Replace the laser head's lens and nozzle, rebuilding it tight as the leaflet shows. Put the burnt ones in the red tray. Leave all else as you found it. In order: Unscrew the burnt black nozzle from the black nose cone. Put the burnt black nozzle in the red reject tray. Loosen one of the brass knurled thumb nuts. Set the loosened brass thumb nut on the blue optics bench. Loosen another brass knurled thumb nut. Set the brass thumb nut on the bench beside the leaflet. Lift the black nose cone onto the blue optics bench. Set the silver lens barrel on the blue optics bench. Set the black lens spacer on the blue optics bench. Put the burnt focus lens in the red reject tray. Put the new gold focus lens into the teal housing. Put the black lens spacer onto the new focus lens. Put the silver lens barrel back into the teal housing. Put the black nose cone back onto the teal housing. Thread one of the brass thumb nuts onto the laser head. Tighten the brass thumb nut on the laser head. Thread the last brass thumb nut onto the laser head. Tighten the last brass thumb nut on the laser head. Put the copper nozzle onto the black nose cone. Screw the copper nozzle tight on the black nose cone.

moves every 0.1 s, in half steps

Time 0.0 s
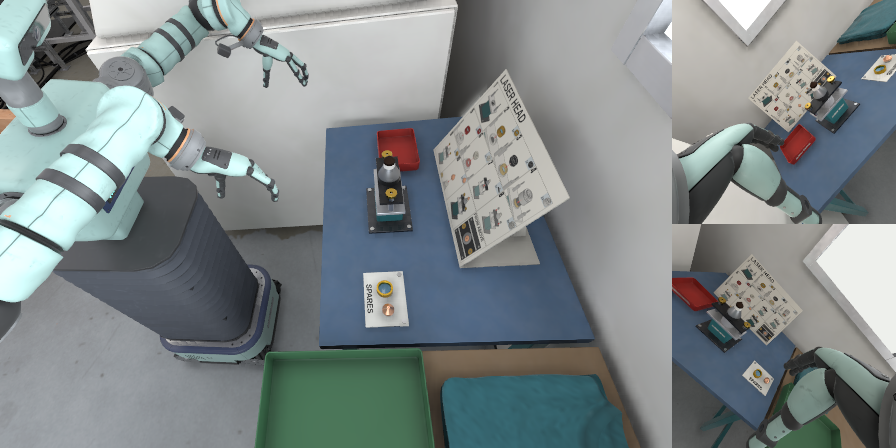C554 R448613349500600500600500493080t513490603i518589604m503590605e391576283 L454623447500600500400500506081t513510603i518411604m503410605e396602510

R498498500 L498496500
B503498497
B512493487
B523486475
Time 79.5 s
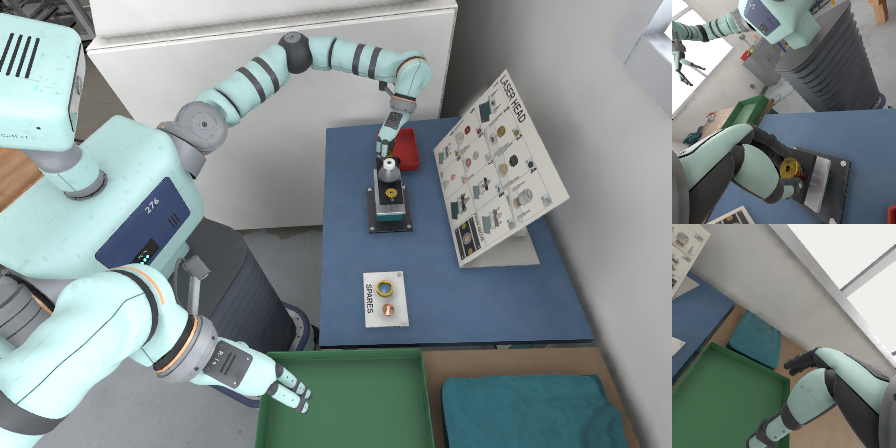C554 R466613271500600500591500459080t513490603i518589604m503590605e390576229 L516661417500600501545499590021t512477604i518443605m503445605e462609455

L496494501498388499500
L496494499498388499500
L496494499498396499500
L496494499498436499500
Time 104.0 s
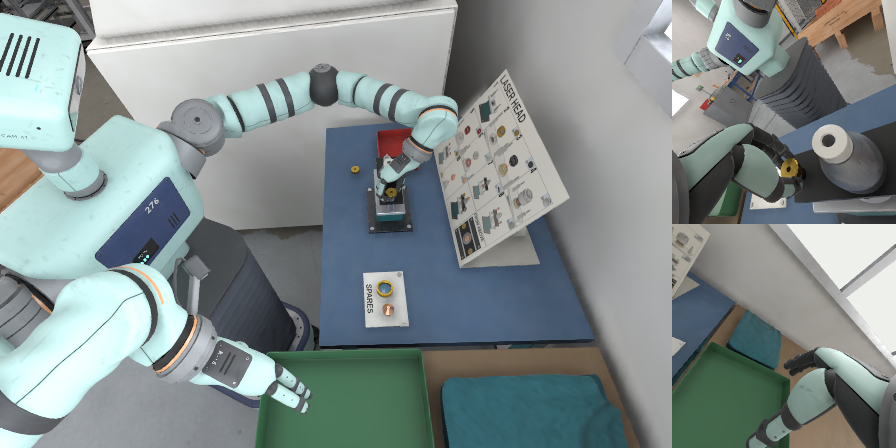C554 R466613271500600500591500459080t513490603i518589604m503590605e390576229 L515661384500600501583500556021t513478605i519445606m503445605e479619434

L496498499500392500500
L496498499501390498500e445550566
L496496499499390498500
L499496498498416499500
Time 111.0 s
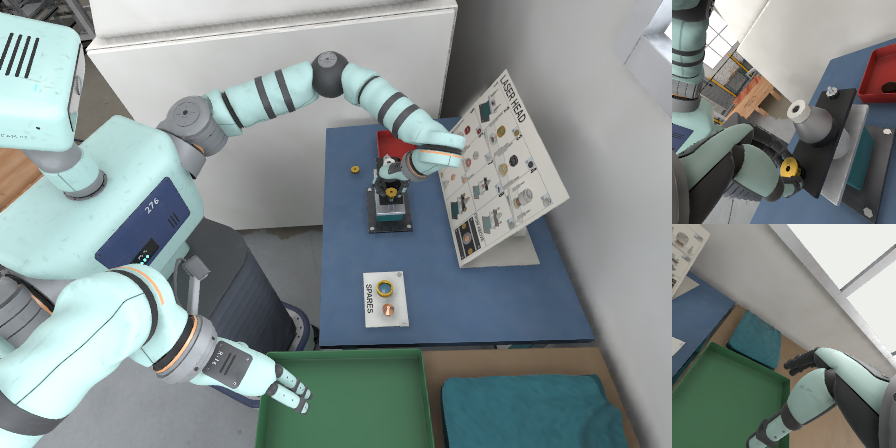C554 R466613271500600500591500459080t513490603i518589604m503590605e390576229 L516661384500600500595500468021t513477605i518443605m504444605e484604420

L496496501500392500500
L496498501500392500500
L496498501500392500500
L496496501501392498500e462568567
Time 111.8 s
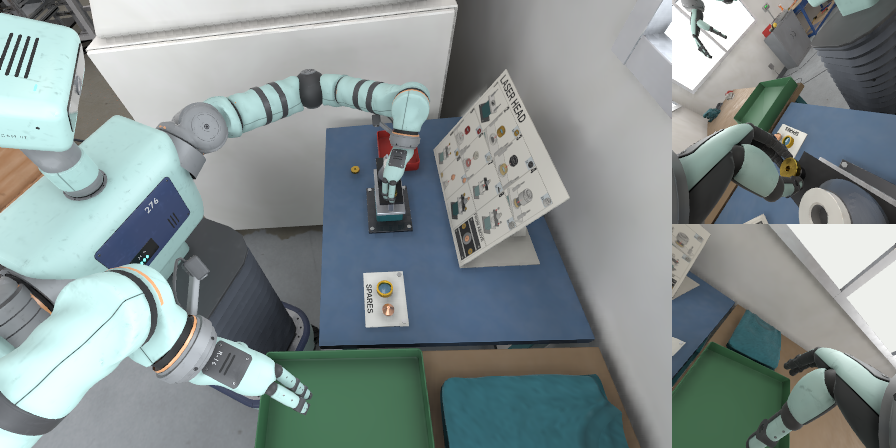C554 R466613271500600500591500459080t513490603i518589604m503590605e390576229 L515661384499600501524499597021t513477604i518443605m504444605e469629447

L497498497501392498500
L497498497499398498500
L497496497499438498500
L497496497499480498500
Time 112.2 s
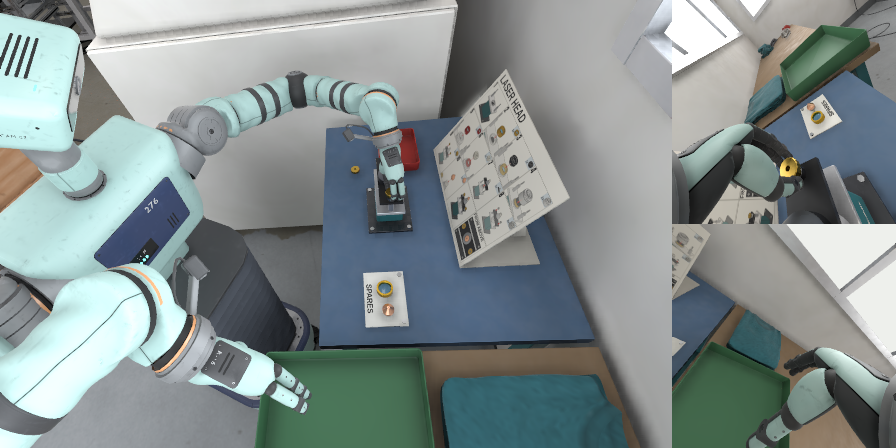C554 R466613271500600500591500459080t513490603i518589604m503590605e390576229 L515661384499600500466500594021t513477604i518443605m504444605e459634455

hold
hold
hold
L496496499500500500500
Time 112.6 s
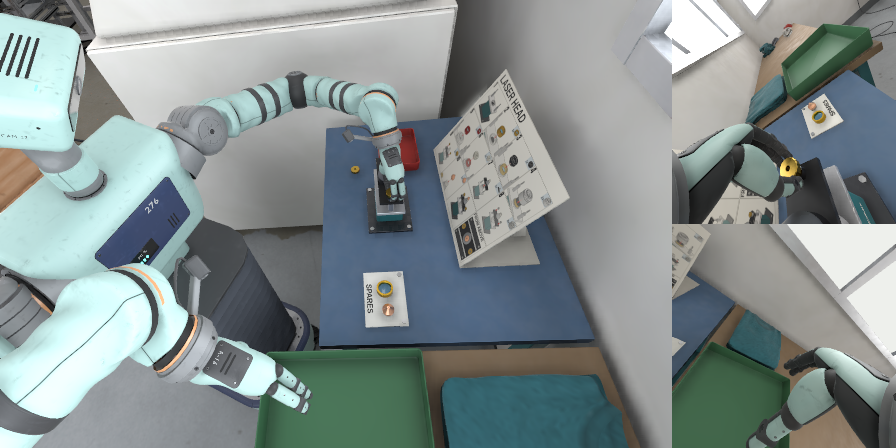C554 R466613271500600500591500459080t513490603i518589604m503590605e390576229 L515661384500600500465500594021t513477604i518443605m504444605e459634456

L498492499
L498486499
L498474499500514500500
L500462500500538500500
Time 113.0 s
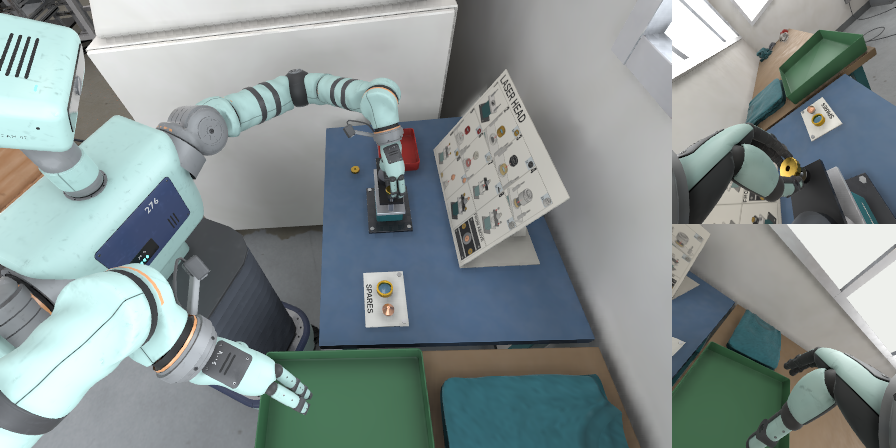C554 R466613271500600500591500459080t513490603i518589604m503590605e390576229 L515658384499600500473500596021t513477604i518443605m504444605e460632455

L503460503500564500500e539472471
L507466506500588500500e553464454
L511472507500604500500e561452441
L514478508500608500500e564448428
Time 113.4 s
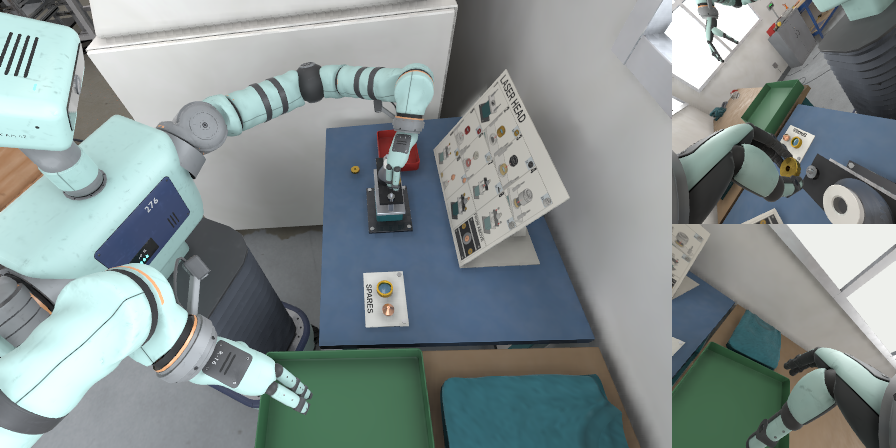C554 R466613271500600500591500459080t513490603i518589604m503590605e390576229 L518652385499600500541500591021t513477604i518443605m504444605e470624447

L516484510501608498500
L515486512501608498500
L517488513502608501500
L519488513502608499500
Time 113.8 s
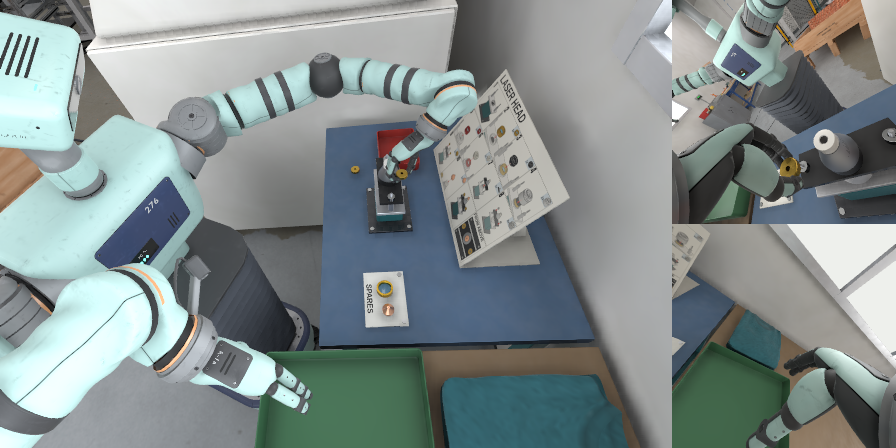C554 R466613271500600500591500459080t513490603i518589604m503590605e390576229 L522650388499600499595501532021t513477604i518443605m504444605e481610430

L521488514501608498500
L523490516502608499500e514422407
L526496519503608497500e507434419
L527504524503608497500e499454448
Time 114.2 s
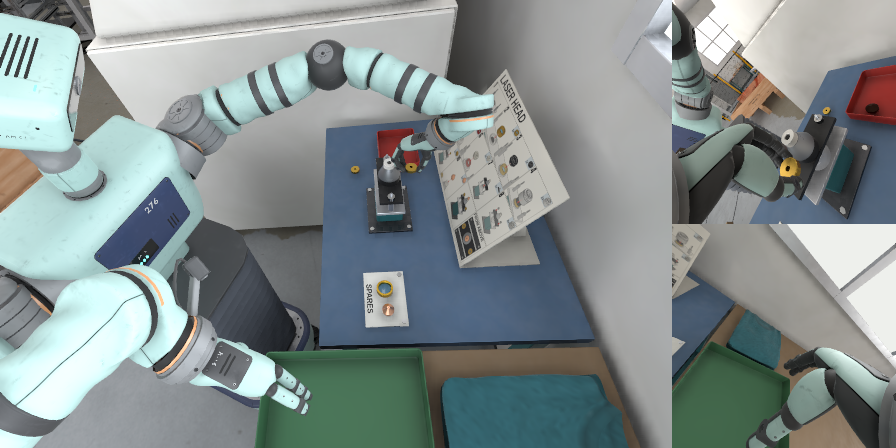C554 R466613271500600500591500459080t513490603i518589604m503590605e390576229 L528650392499600498588500453021t513477604i518443605m504444605e485593412

L527526524503608497500e501486482
L527558522502608499500
L527582522502598499500t501485495i500511497m500504499
L528594520501584498500
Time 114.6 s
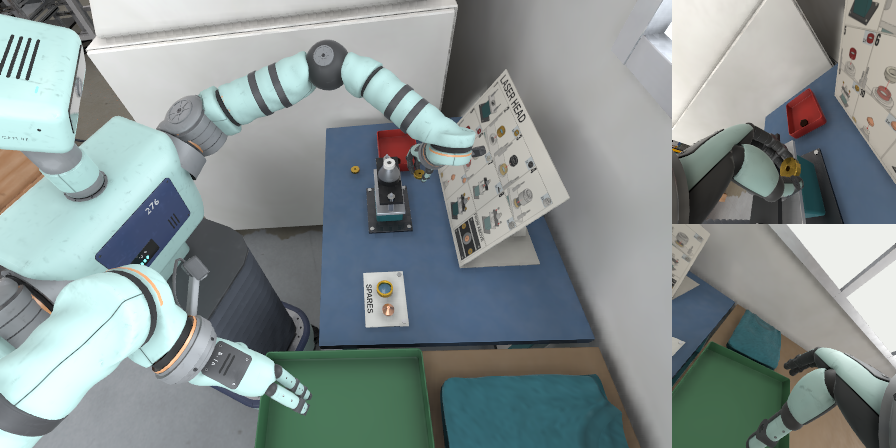C554 R466613271500600500591500459080t513490603i518589604m503590605e390576229 L535664396499600500532500405021t513477604i518443605m504444605e485594412

L526600519501566498500
L524604519501548498500
L521600516499532498500
L515592512499518496500
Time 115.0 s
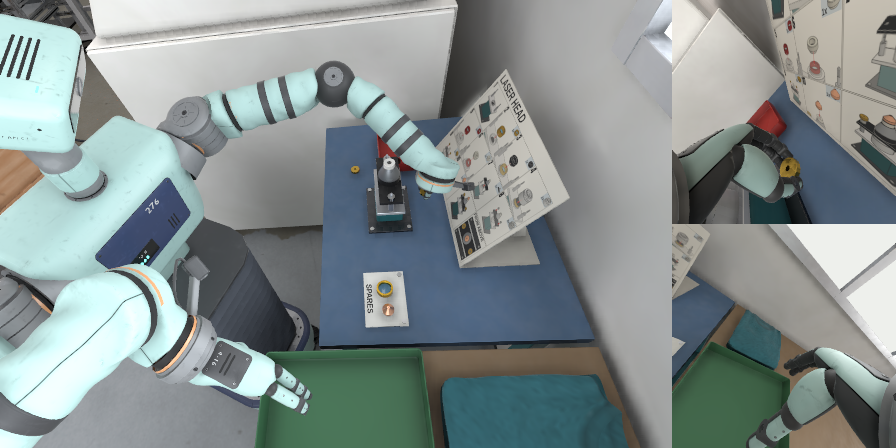C554 R466613271500600500591500459080t513490603i518589604m503590605e390576229 L540686400498600500501500400021t512477604i518443605m503443605e486606414

L508576508499508496500
L503552505
L498532499
L496518499
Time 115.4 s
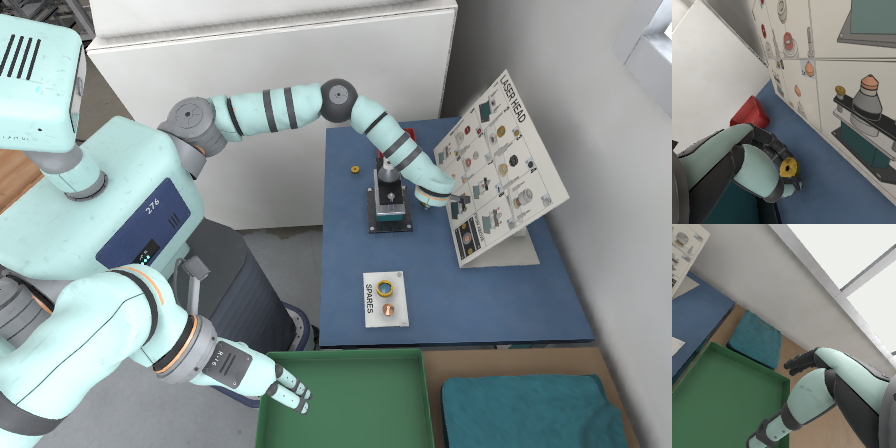C554 R466613271500600500591500459080t513490603i518589604m503590605e390576229 L542697401499600500499500400021t512477604i518443605m503443605e487614412

L496508499
hold
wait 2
Lt501492498i499506498m500502499
Lt500499500i500501500m500501500
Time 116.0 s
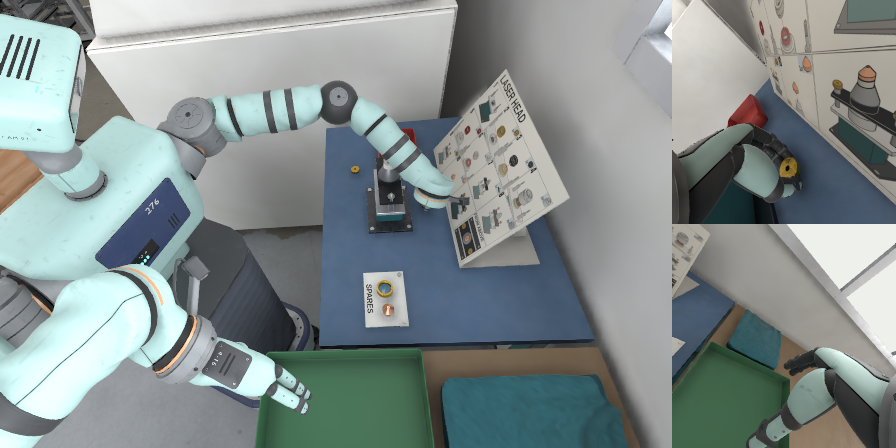C554 R466613271500600500591500459080t513490603i518589604m503590605e390576229 L542698401500600500499500400021t512477604i518443605m503443605e487615412

Lt500501500i500499500m500499500
L498496501500498500500t500501500i500498500m500498500
Lt500502500i500498500m500497500
L498492499t500502500i500497500m500497500
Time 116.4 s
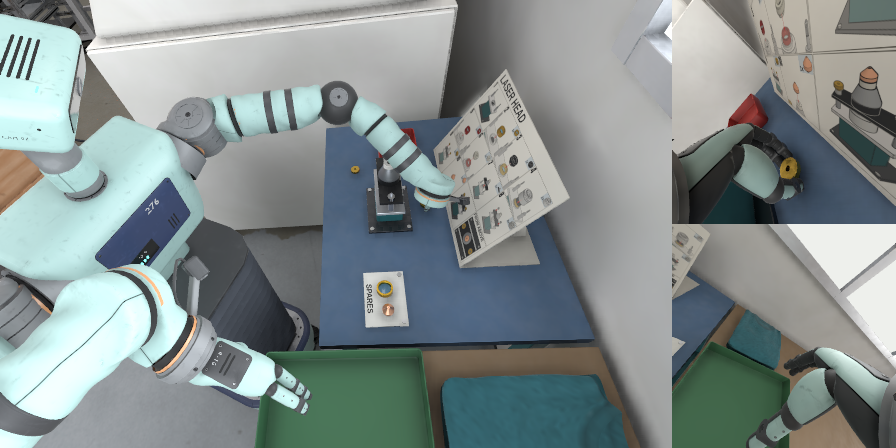C554 R466613271500600500591500459080t513490603i518589604m503590605e390576229 L542698401500600500500500400026t512479604i518441605m503441605e487615412

L498474499500502500500t500509500i500492500m500492500
L496452501500508500500t500514500i500487500m500487500
L487424501500526500500i499490500
L482402499500544500500
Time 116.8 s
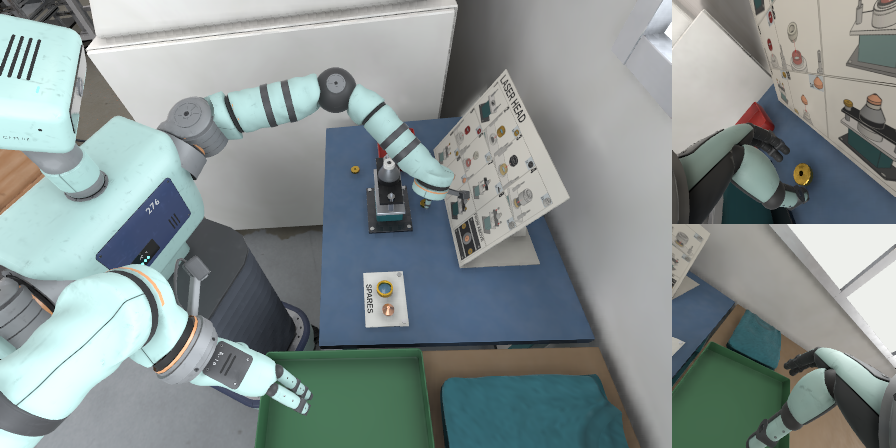C554 R466613271500600500591500459080t513490603i518589604m503590605e390576229 L541688401500600500490500400049t512491605i518429605m503430605e486607416

L473394499500556500500t501503500
L469392500501564502500
L467392500501566502500
L467394500499566502500
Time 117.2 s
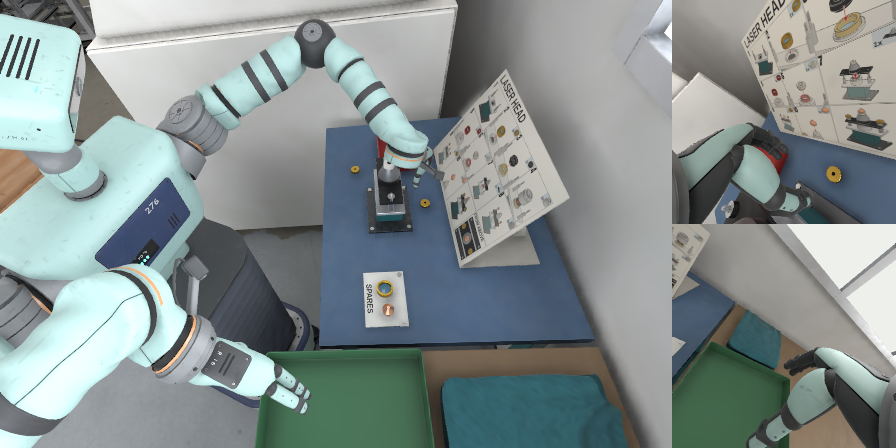C554 R466613271500600500591500459080t513490603i518589604m503590605e390576229 L535665401500600500447500415054t513494605i517428605m503427605e476590432

L465398499499568502500
L459406500499574502500
L445434498500582500500
L433466497500586500500
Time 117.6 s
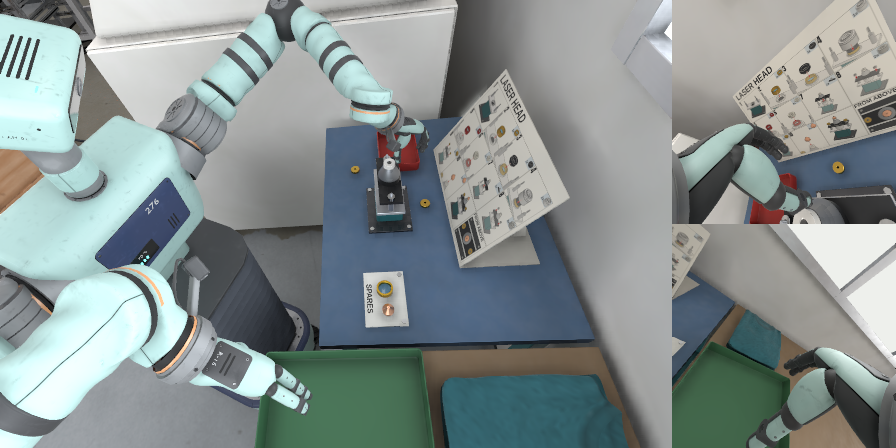C554 R466613271500600500591500459080t513490603i518589604m503590605e390576229 L526647400500600500410500457054t513494605i517428605m503427605e461585450

L442486499499572502500
L459496500499552502500
L474500497499532502500
L484498498500520500500
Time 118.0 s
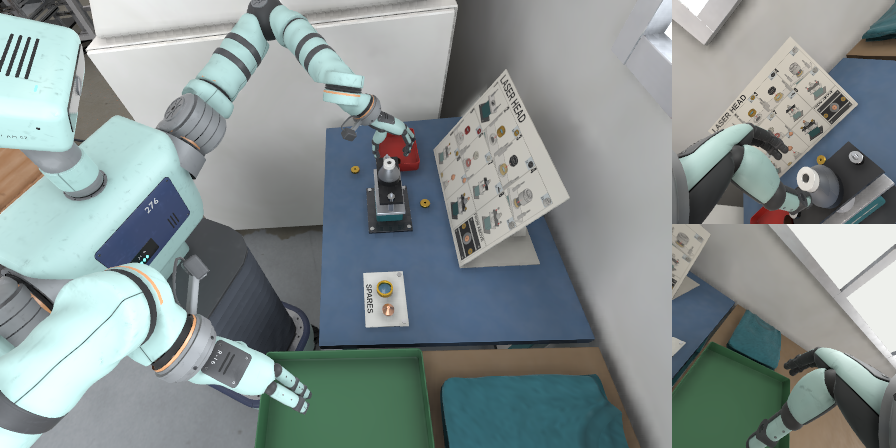C554 R466613271500600500591500459080t513490603i518589604m503590605e390576229 L516646400500600500400500497054t513494605i517428605m503427605e450589460

L490498499
hold
hold
L498498499
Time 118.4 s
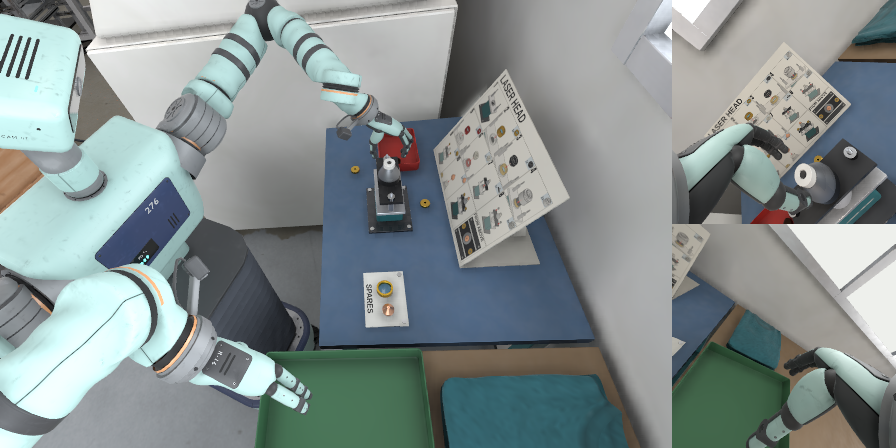C554 R466613271500600500591500459080t513490603i518589604m503590605e390576229 L515646400500600500400500501054t513494605i517428605m503427605e448590461

hold
hold
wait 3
L496494499
hold
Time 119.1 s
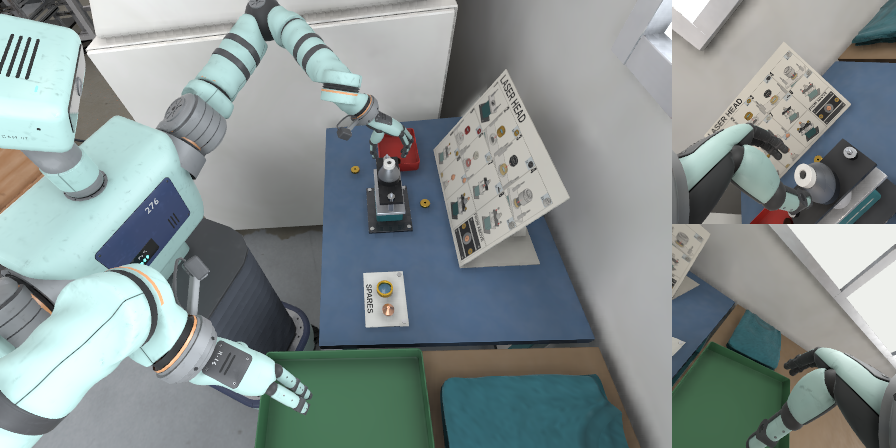C554 R466613271500600500591500459080t513490603i518589604m503590605e390576229 L515646400500600500400500501054t513494605i517428605m503427605e448590461

hold
hold
L499504498500502500500t500495500i500505500m500505500
L499510498500504500500
L499516498500504500500t500495500i500505500m500505500
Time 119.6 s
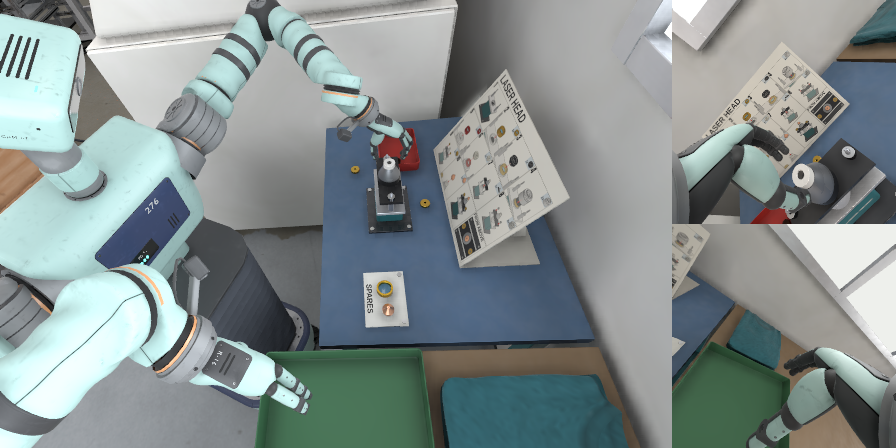C554 R466613271500600500591500459080t513490603i518589604m503590605e390576229 L516647400500600500400500502047t513491605i517431605m503431605e449590460

L499518498t500496500i500505500m500505500
L498518499500502500500t500496500i500505500m500505500
L496516501t500496500i500505500m500505500
L496512501t500496500i500505500m500505500
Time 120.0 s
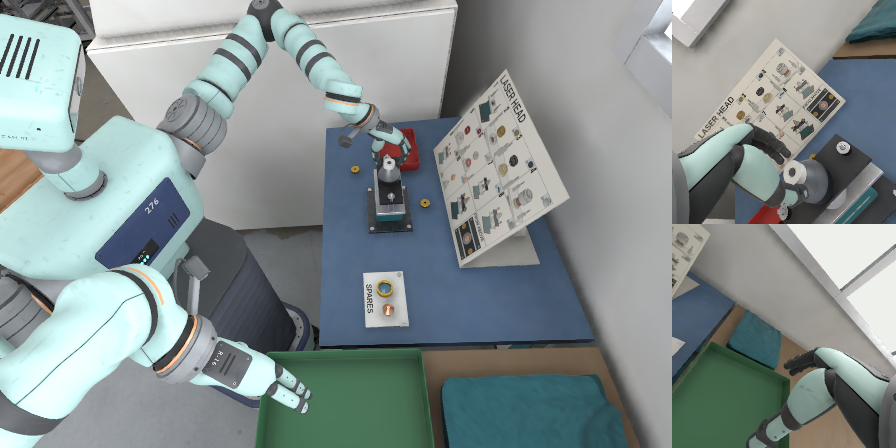C554 R466613271500600500591500459080t513490603i518589604m503590605e390576229 L516652400500600500400500504037t513486605i517437605m503437605e449590460

L498506499t500496500i500505500m500505500
L498500499500498500500t500496500i500505500m500505500
L498498499t500496500i500505500m500505500
Lt499495500i500505500m500505500
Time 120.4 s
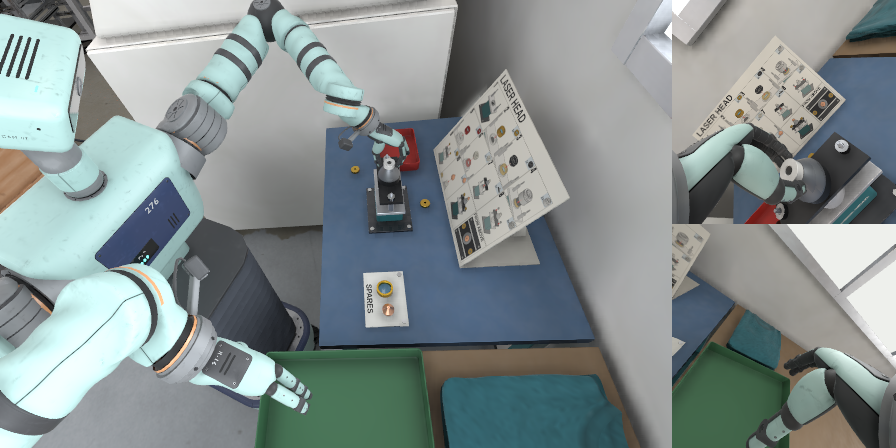C554 R466613271500600500591500459080t513490603i518589604m503590605e390576229 L516653400500600500400500503026t513482605i517443606m503443605e450590460

Lt499495500m500505500
L496496499500498500500t500499500i500502500m500501500
Lt501492498i500506498m500502499
Lt501484495i500511496m500505497
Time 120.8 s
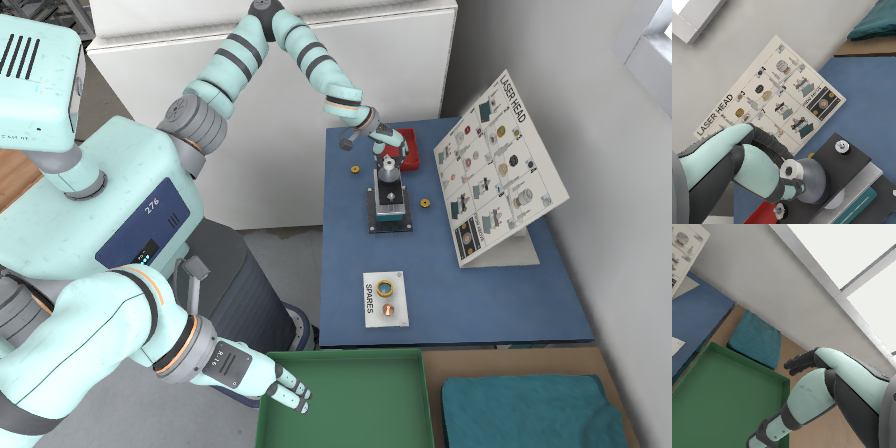C554 R466613271500600500591500459080t513490603i518589604m503590605e390576229 L516653400499600500400499502023t513480605i517444606m503444606e450590460

L498498499500498500500t502479493i500514495m500507497
hold
Li499514496m501507498
Lt501486496i499510497m501505498
L498494499
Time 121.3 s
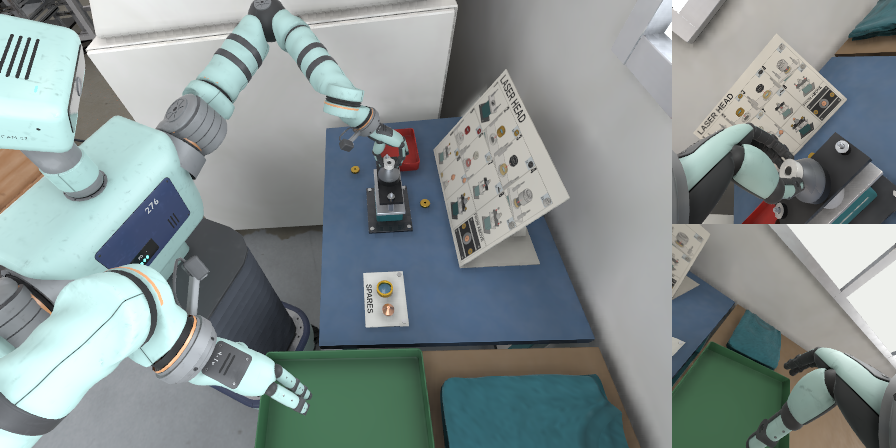C554 R466613271500600500591500459080t513490603i518589604m503590605e390576229 L516653400499600500400499501021t513479604i519446605m503445605e450590459

L498492499
L496490499
L496484499t501484496i499511497m500506498
L496476499t502482495i499512496
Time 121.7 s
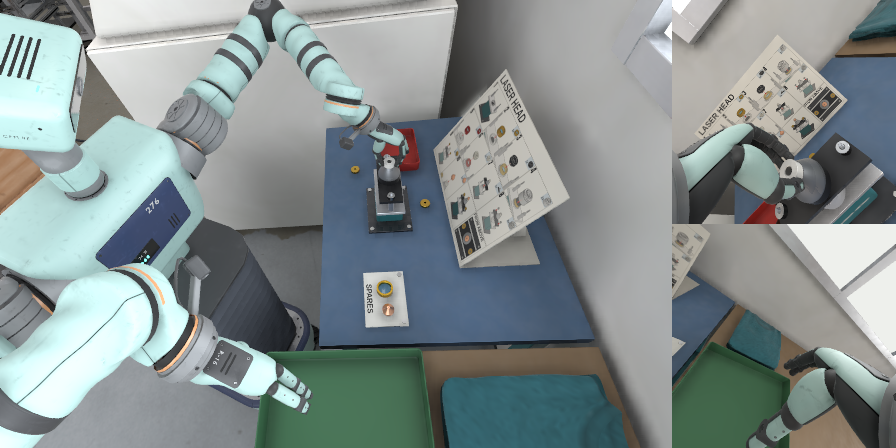C554 R466613271500600500591500459080t513490603i518589604m503590605e390576229 L516652400499600500400499502021t513479604i519446605m503445605e450590460

L496466499t502480494i498514496m500507498
L496454499
L495446497500494500500t502480494i499514495m501507497
L491448494500488500500
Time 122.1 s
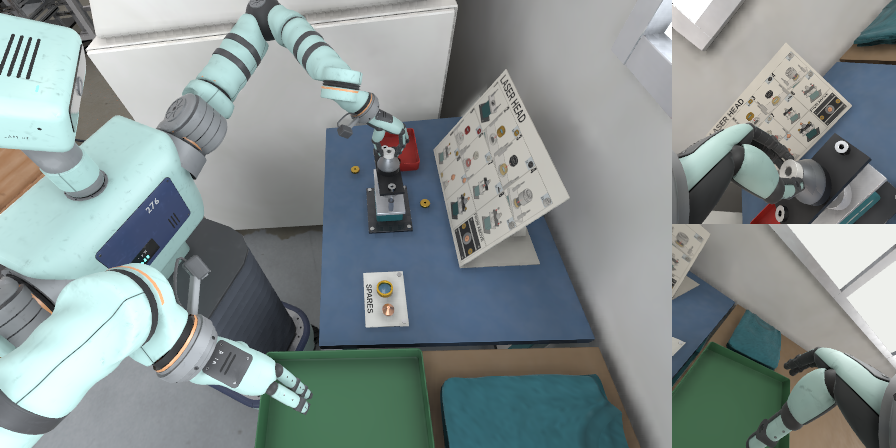C554 R466613271500600500591500459080t513490603i518589604m503590605e390576229 L515643399499600500400499498021t513479604i518446606m503445605e449589460

L480462482501480498500
L468478473501474498500
L460494465502468501500
L453508457502464501500e546474458
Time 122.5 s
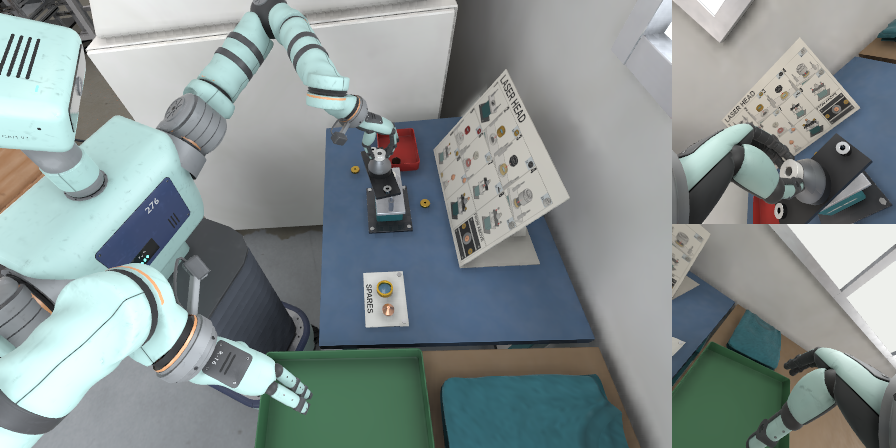C554 R466613271500600500591500459080t513490603i518589604m503590605e390576229 L509640393500600500403500477021t513479604i519447605m504446605e453587457

L450522454500464500500e551472449
L450532456500466500500
L451546458499468502500
L456560462499472502500
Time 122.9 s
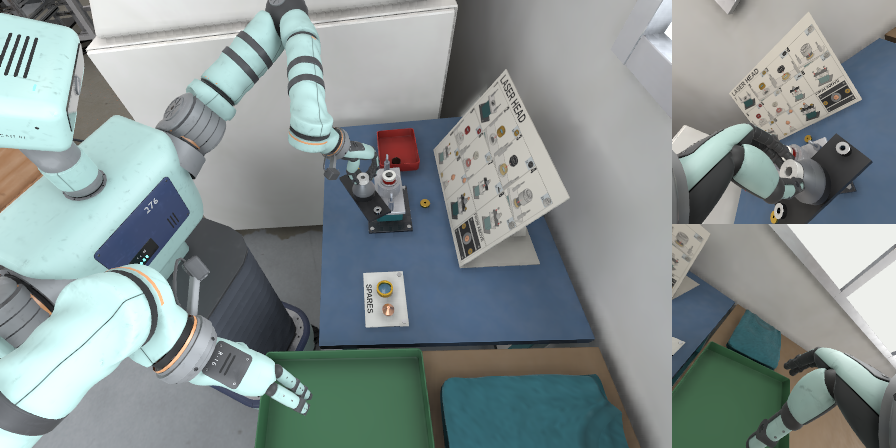C554 R466613271500600500591500459080t513490603i518589604m503590605e390576229 L498650384500600500412500453021t513479604i519447605m504446605e464583445

L461568467500476500500
L464570470500478500500
L467574475500482500500
L471576478500486500500
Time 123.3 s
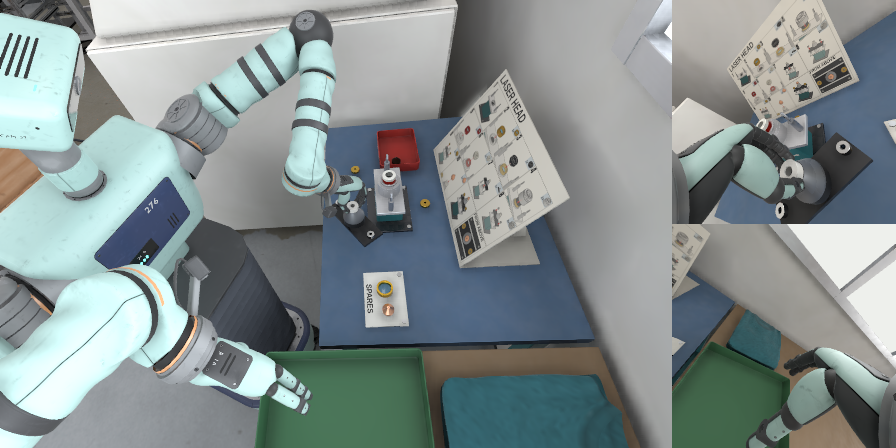C554 R466613271500600500591500459080t513490603i518589604m503590605e390576229 L491667378500600500420500440021t513479604i519447605m504446605e476587430

L477572484499490502500
L485566488499494502500
L489550493
L494532498498498499500
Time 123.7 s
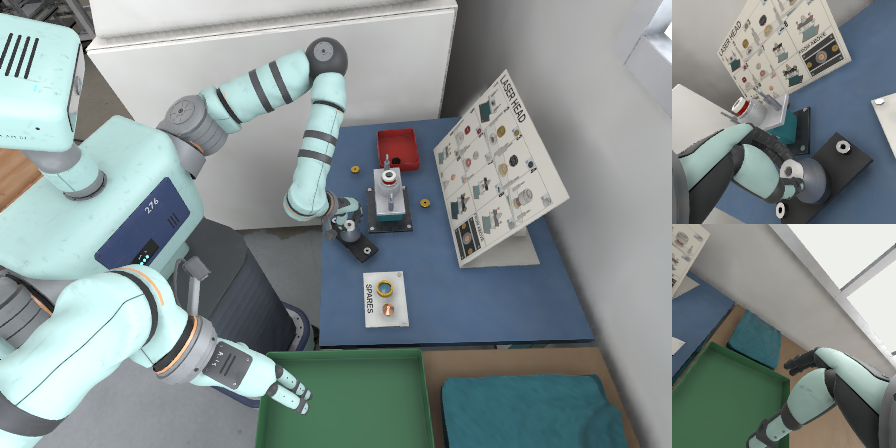C554 R466613271500600500591500459080t513490603i518589604m503590605e390576229 L489681375499600500422500437021t513479604i519447605m504446605e483597421

L496518501
L498510501500500500500
Lt503479493
L498496499
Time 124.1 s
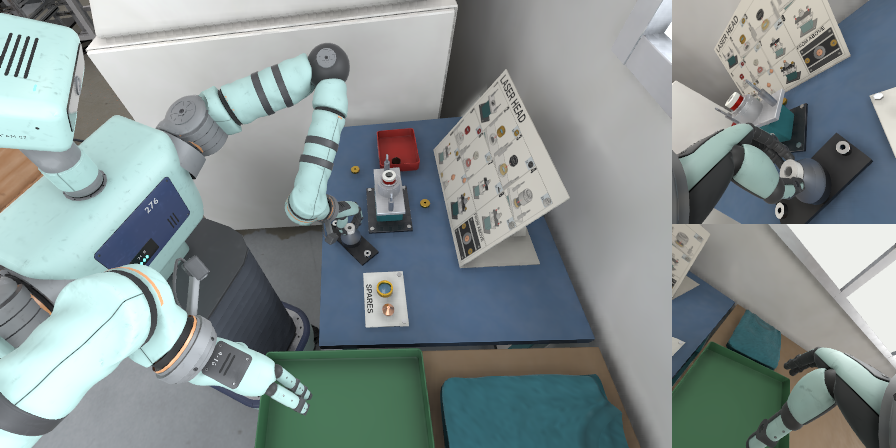C554 R466613271500600500591500459080t513490603i518589604m503590605e390576229 L489684375499600500423500437020t513479604i519447605m504446605e484599420

hold
hold
L498496501t502484496i498510497m500505498
Lt501495499i499504499m500502499
L498496499500498500500t500501500i500499500m500499500
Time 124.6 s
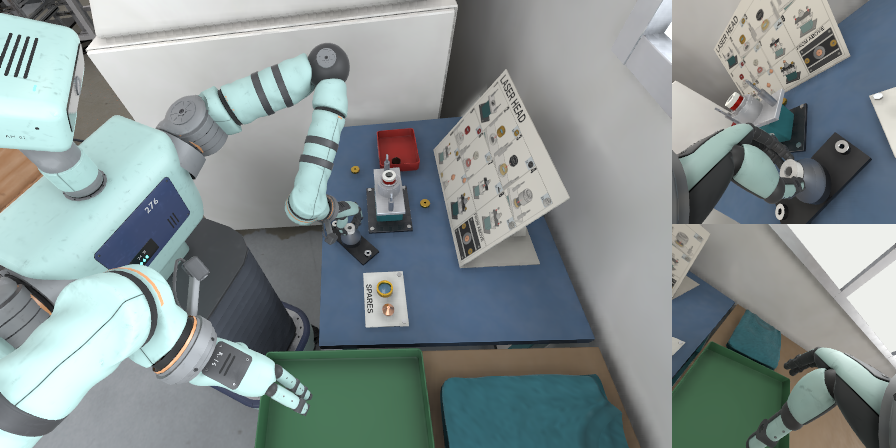C554 R466613271500600500591500459080t513490603i518589604m503590605e390576229 L489684375499600500423500437021t514480605i518446606m503445605e484599420

Lt500501500i501499500m500499500
L498494499t500501500i501499500m500498500
L498490501t500502500i500498500m500498500
L498476501500498500500t500505500i500493500m500494500
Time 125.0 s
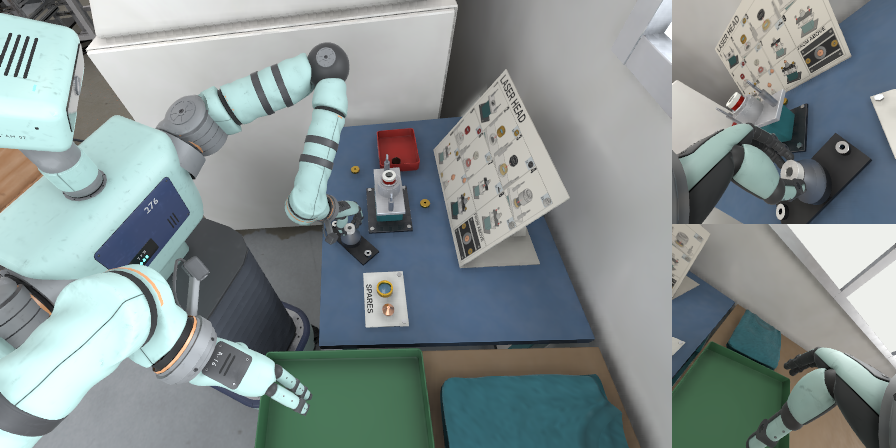C554 R466613271500600500591500459080t513490603i518589604m503590605e390576229 L489683375499600500423500436026t514482605i519444606m503443605e484599420

L501458502t499510500i499488500m500489500
L511434513500500500500t499513500i499485500m500485500
L524418525500504500500t499516500i499483500m500483500
L537416539501508498500t500517500i500483500m500483500
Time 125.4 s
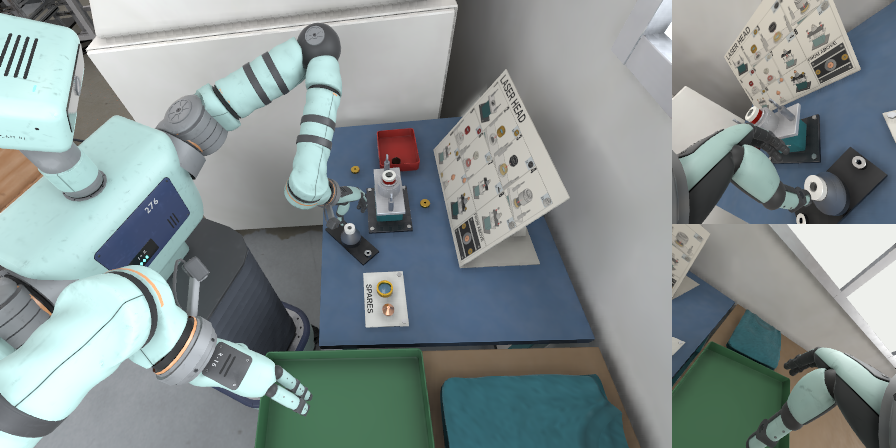C554 R466613271500600500591500459080t513490603i518589604m503590605e390576229 L492670378499600500423499437055t513495605i518427606m503427606e479590427

L547422548501512498500t500515499i500485499m500485500
L558438555500520500500
L563458560502530501500
L563480560500536500500
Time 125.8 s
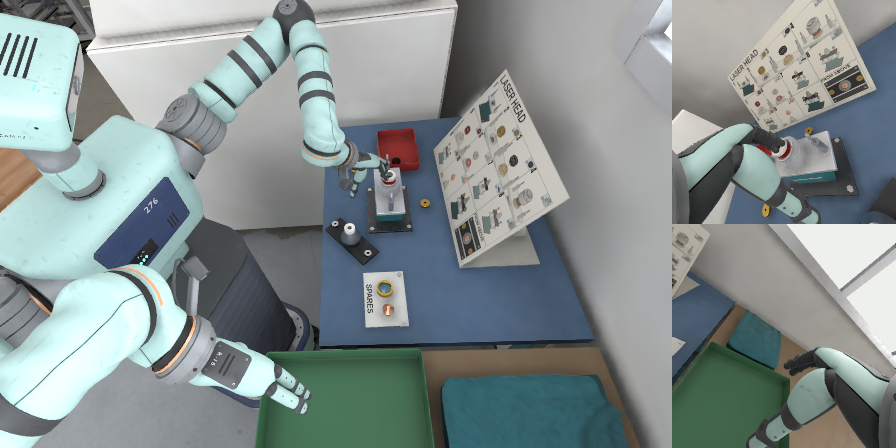C554 R466613271500600500591500459080t513490603i518589604m503590605e390576229 L504657389499600500414499449081t513509604i518413605m503413606e466586445

L556498554501538498500
L539506541501532498500m500499500
L524504525501524498500
L515502514501516498500
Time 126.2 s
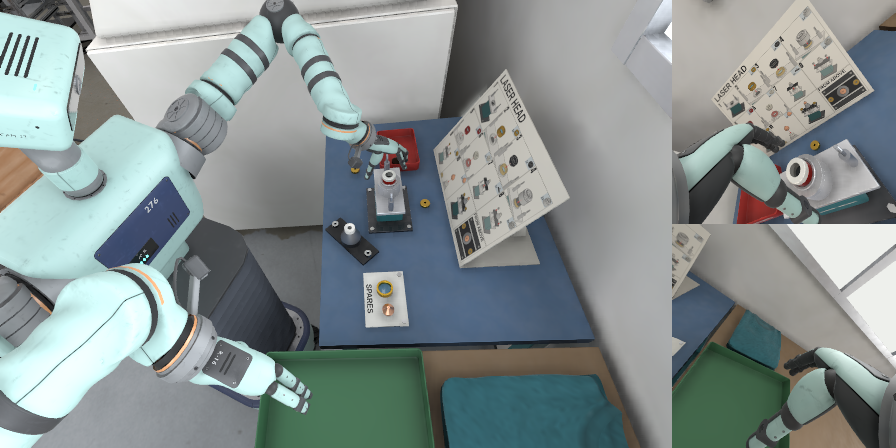C554 R466613271500600500591500459080t513490603i518589604m503590605e390576229 L514658399499600500404499471081t513509604i518413605m503412606e457589454

L506500508501510498500
L501500502
hold
L498498499
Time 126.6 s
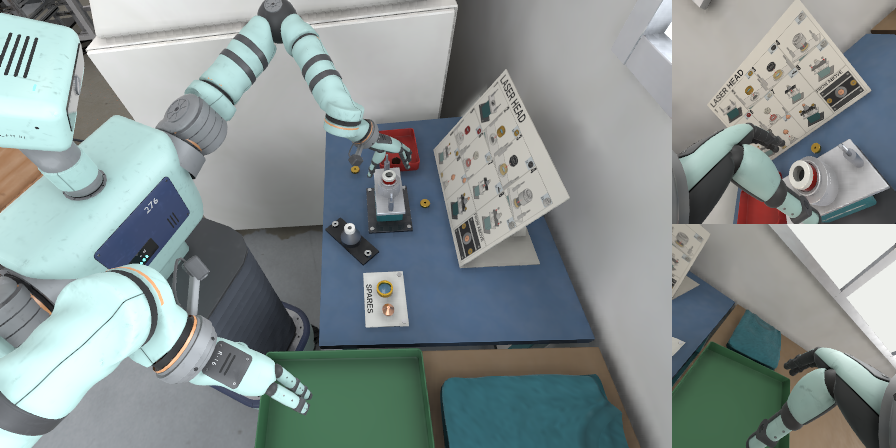C554 R466613271500600500591500459080t513490603i518589604m503590605e390576229 L515659400500600500403500476081t513509604i518413605m503412606e456589455

hold
hold
L498508499500502500500t500492501i500504500m500504500
L498518499i500504500
L498528499500502500500t500493501i500503500m500504500
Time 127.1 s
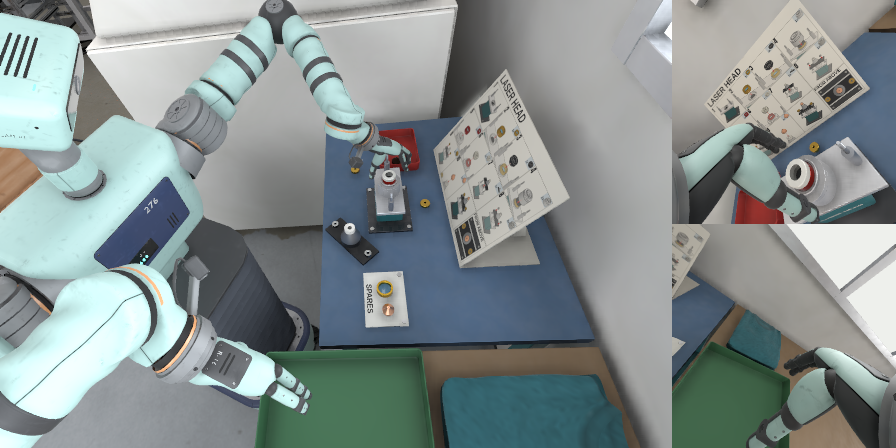C554 R466613271500600500591500459080t513490603i518589604m503590605e390576229 L515661400500600501403500476074t513504605i518419607m503415606e457590455

L499534498498504499500t500495500i500499499m500504500
L498534499t500496500m500504500
L498530499t500496500i500495499m500504500
L496520499t500496500i500492498m500504500
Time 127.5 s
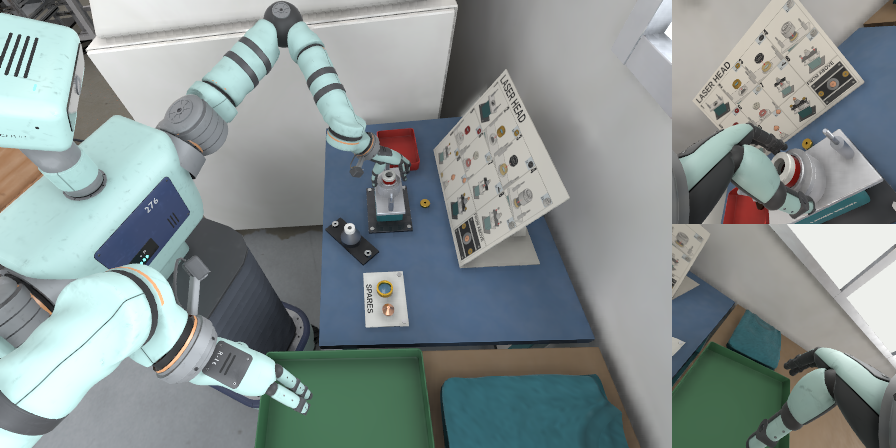C554 R466613271500600500591500459080t513490603i518589604m503590605e390576229 L516669400500600500402500478066t513498605i518420607m503419606e460591453

L496512499t500496500m500505500
L498504499t500496500m500505500
L498500501500498500500t500496500m500505500
Lt500501500m500505500
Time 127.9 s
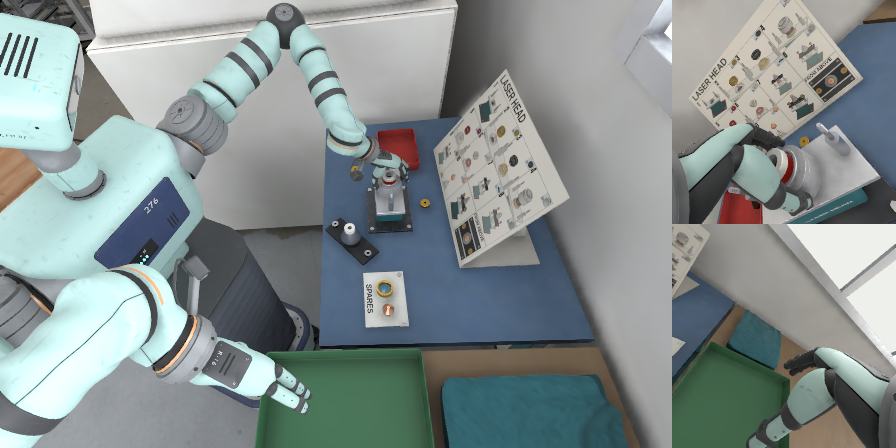C554 R466613271500600500591500459080t513490603i518589604m503590605e390576229 L516671400500600500403500477063t513495605i518413605m503425606e460592453

L498496499m500505500
Lt500497500i500502501m500501500
L498496499500498500500t500487499i500507502m500503499
Lt501478498i500513503m500505499
